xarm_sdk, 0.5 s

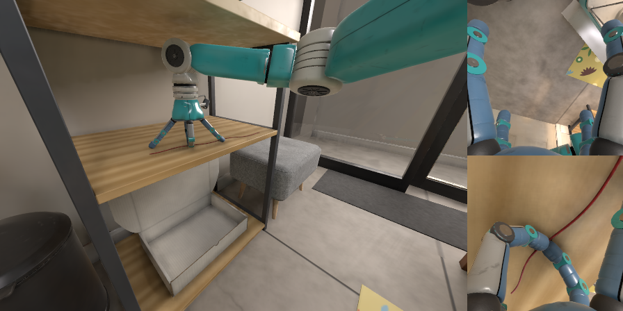R 624 -108 539, 0 0 -100, -100 7 0, 0, tips 0 -5 111, 94 0 111, 0 6 111, -96 0 108. L 334 280 799, -1 0 -100, 0 -100 0, 126, tips 0 73 123, 73 0 123, 0 -73 123, -73 0 123. Base. Head -25 23. Camera 184 -33 704, 82 -39 -41, -42 -91 2
right.set_servo_cartesian([623.7, -107.6, 539.2, 179.9, 0.2, -94.3])
right.set_gripper_position(0)
right.move_thumb(0.0, -4.5, 111.1)
right.move_index(93.9, 0.0, 110.6)
right.move_middle(0.0, 5.6, 111.2)
right.move_ring(-96.4, 0.0, 108.4)
left.set_servo_cartesian([333.6, 280.1, 799.3, 179.9, 0.4, 0.1])
left.set_gripper_position(850)
left.move_thumb(0.0, 72.7, 123.1)
left.move_index(72.8, 0.0, 123.1)
left.move_middle(0.0, -72.8, 123.1)
left.move_ring(-72.8, 0.0, 123.1)
base.move(0.0, 0.0, 0.0)
head.move(-25.1, 23.0)

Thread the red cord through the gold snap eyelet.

right.set_servo_cartesian([624.5, -108.2, 540.1, 183.6, 0.5, -94.6])
right.move_thumb(0.0, -3.1, 109.7)
right.move_index(91.2, 0.0, 113.3)
right.move_middle(0.0, 1.6, 109.2)
right.move_ring(-89.0, 0.0, 114.3)
left.set_servo_cartesian([333.8, 280.2, 799.0, 179.9, 0.4, 0.1])
